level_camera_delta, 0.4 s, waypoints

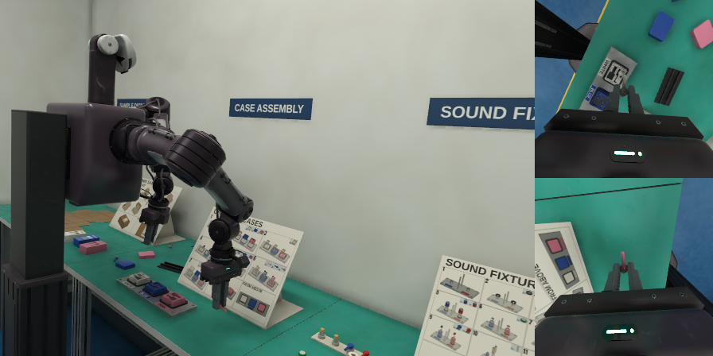R -94 467 953, 0 100 0, -65 0 -76, 14. L -380 395 1232, -20 98 6, 25 0 97, 13. Base. Camera 550, 1 12 99, 100 -8 0

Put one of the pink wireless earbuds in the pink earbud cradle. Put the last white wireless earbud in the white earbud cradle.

R500500500500500500498 L480556469500548500498 B500499500
